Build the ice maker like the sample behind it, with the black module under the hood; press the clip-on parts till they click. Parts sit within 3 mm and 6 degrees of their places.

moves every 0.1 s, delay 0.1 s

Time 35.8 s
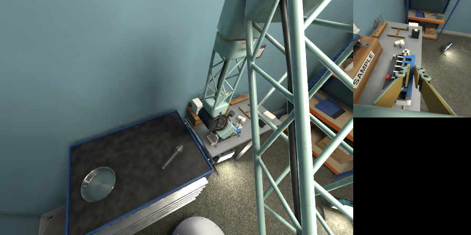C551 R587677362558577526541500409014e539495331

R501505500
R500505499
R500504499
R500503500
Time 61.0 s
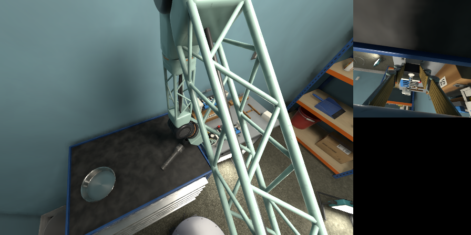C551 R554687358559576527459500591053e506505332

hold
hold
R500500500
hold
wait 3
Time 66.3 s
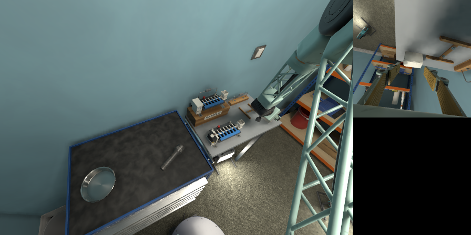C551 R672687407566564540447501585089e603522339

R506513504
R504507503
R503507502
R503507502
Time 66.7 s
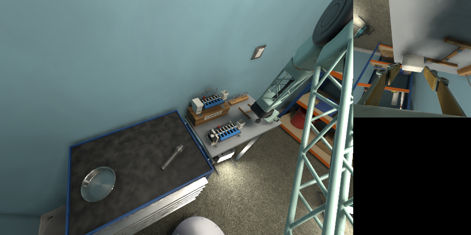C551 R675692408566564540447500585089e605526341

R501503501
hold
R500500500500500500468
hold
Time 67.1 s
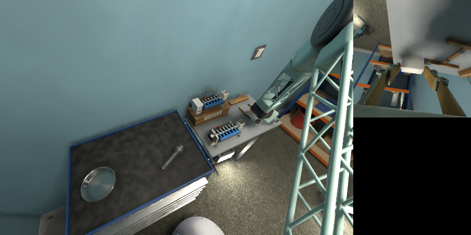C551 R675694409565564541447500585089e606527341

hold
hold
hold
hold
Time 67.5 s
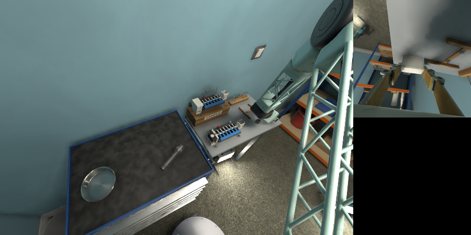C551 R675694409565564541447500585074e606527341

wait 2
R500490500
R498480499
R489469495500501500500
R477465490500502500500
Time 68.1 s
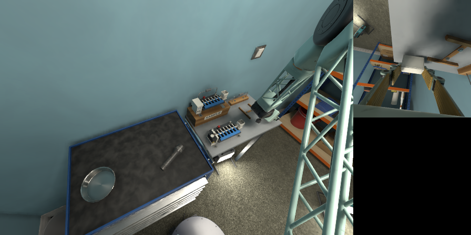C551 R675688408565564541447500585073e604521339

R463465485499503500500
R454468481499503500500
R448474478
R446477477499503500500
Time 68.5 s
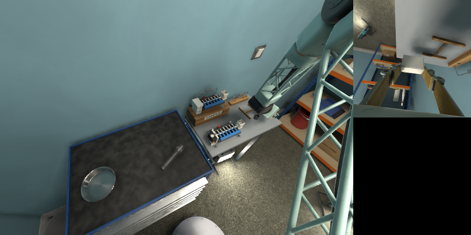C551 R659674402566564540449499586073e589506334

R445480476
R445483476498503500500
R444484476
R444486476499502500500
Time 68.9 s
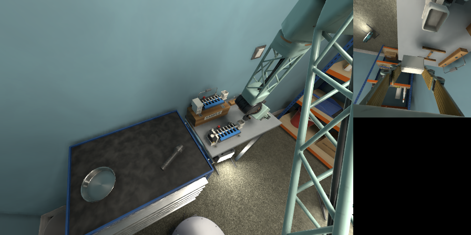C551 R636666392567564538451499587073e571497331

R444487476499503500500
R442488475
R442489475
R443491475498502500500
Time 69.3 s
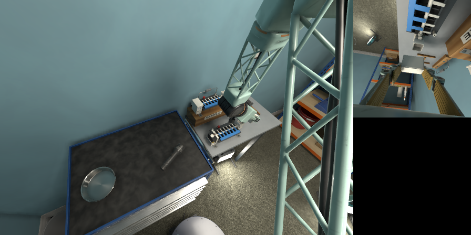C551 R612660383568563537452499588073e551490327

R443493476
R442494476499503500500
R441495475
R441498475499502501500
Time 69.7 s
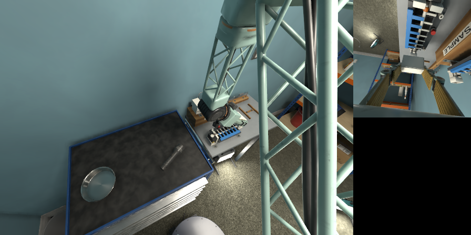C551 R588657373569563536454499589073e530487323

R442502475498503501500
R443506476
R451514479499503500500
R463520483499503501500
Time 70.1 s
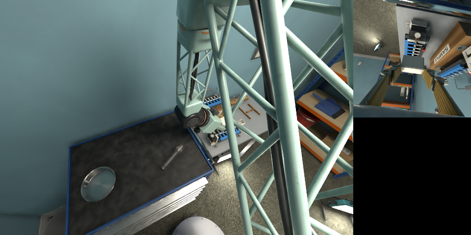C551 R567657364569564534456500590073e514487319

R479523491
R491520496
R498514499
R500508500
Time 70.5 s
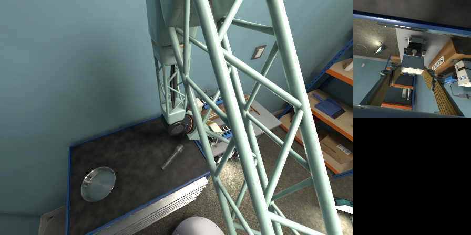C551 R557666359570564532459500591073e502495322

R500503500
R500501501500500500500
R500500500
hold
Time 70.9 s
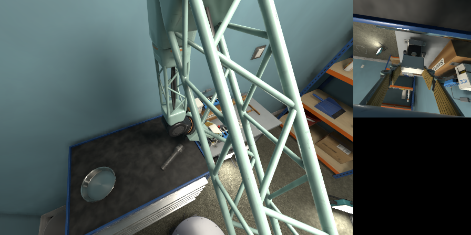C551 R557667360570564531459500591073e502495323

hold
hold
hold
R500502501
R501505501
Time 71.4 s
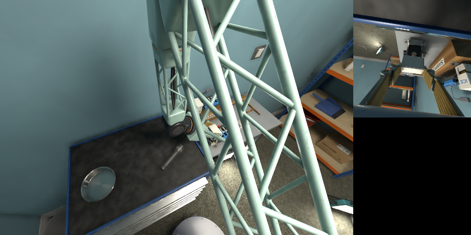C551 R557667360570564531459500591073e502496323

R501506501
R501505500
R500505500
R500505500
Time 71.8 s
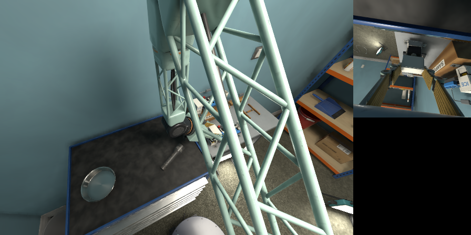C551 R557670360570564531459500591073e501498325

R500506500500501500500
R500505500
R500506500
R500506499
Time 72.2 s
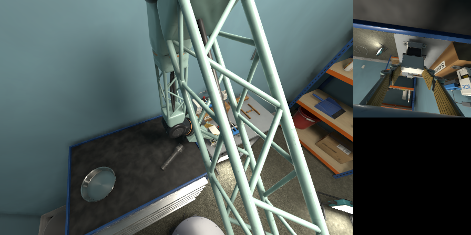C551 R557672360570564531460500592073e501500327

R500505499
R500505500
R500505500
R500506500
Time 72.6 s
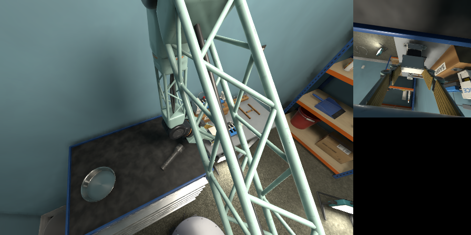C551 R557674360570564531460500591073e500502328

R500506500
R500506500
R500505500
R500505500
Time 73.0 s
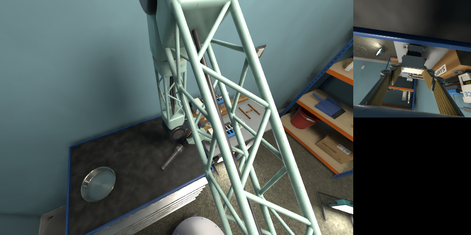C551 R557677360570564531460500591073e499505330

R500505500
R500506500
R500506500
R500506500
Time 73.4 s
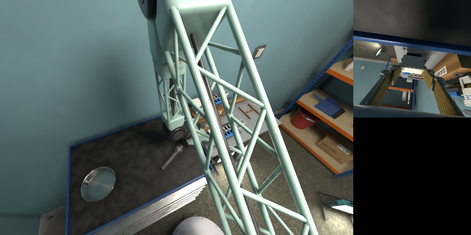C551 R557679360570564531460500592073e499507332

R499505500
R499505499
R500505499
R500506500
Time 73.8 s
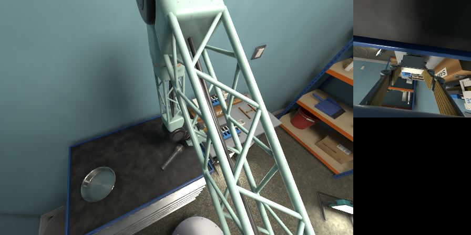C551 R557681360570564531460500591073e498509333

R500509500
R500510500
R500510500
hold
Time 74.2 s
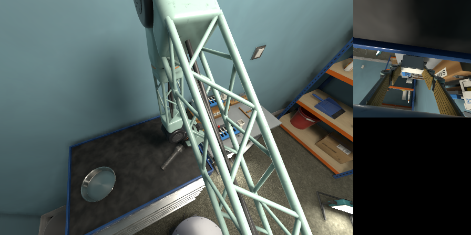C551 R557681360571562532459500591074e497511334

hold
R500506500499500502500
R500503500499500501500
R500501500
R500500500500500500510
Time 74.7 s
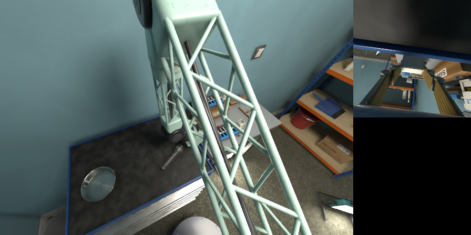C551 R557681360572562532459500591073e496510333

R500500500500500500508
hold
hold
R499498499
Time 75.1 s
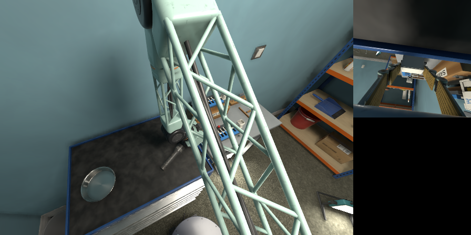C551 R557681360572562532460500591082e496510333

R495491498
R491484496500501501500
R491479495502504506500
R495479496503507511500
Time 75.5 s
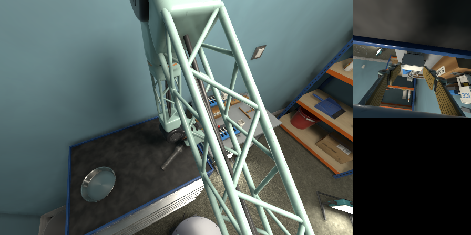C551 R554676358570564531461498592082e497503328

R505480499506512517500
R514482504507516521500
R525485509508519523500
R531486513509520523540
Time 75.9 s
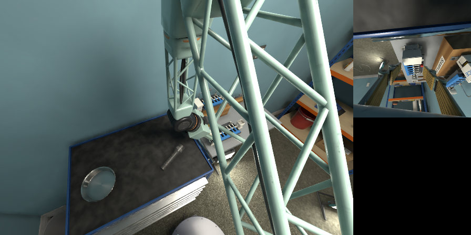C551 R559668359557578525484481597082e516486319

R536489517509520521540
R539490520509519519540
R540493524509519518540
R542493528510518517540
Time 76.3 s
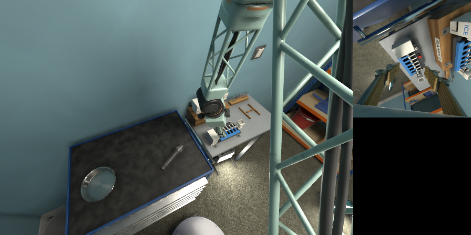C551 R574664367541589522519468593107e542477313

R544495532511517517540
R547496538512517517540
R548496542512517516532
R546497546511515515500
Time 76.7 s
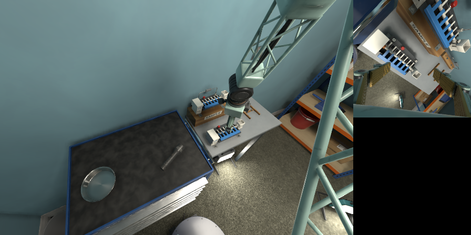C551 R593663382525593527550464579165e565476312

R544498548511513514500
R543499551512511514500
R542498554512510513500
R540498557512509513500
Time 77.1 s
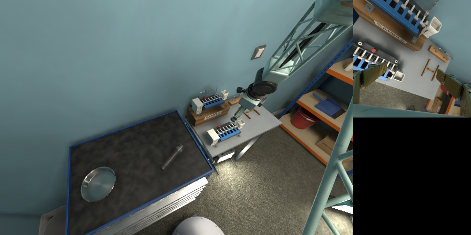C551 R611665400512592537570466562168e583483315

R538497561512508513500
R537500562511507514500
R534502561512505514500
R531505562513504514500
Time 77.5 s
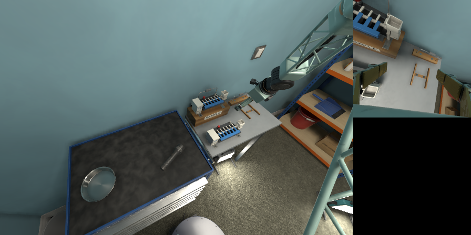C551 R626666423499587549582473550168e599495321

R528509562513505516500
R525513561513504518500
R519518555513503519500
R512521543512502520500
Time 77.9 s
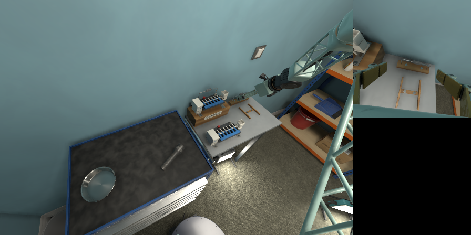C551 R637671446482578560590488542168e615515329

R503520530510501517500
R499518518508500511500
R495514510
R496511505
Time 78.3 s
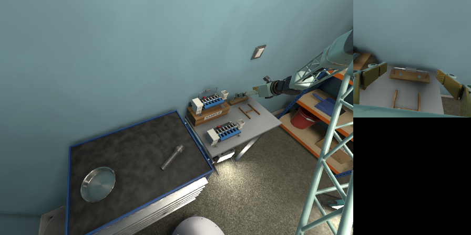C551 R638678455470569566591500541168e624530333

R497507502
hold
hold
hold
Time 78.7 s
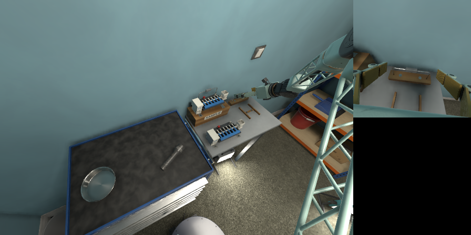C551 R637679456470568567591500541168e624531334

hold
hold
R498508504
R496516509
R494523512500500501500
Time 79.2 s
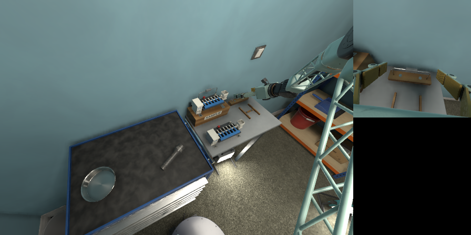C551 R636683457470568567591500541168e624534336

R494522512
R495518509
R497513507
R498509504
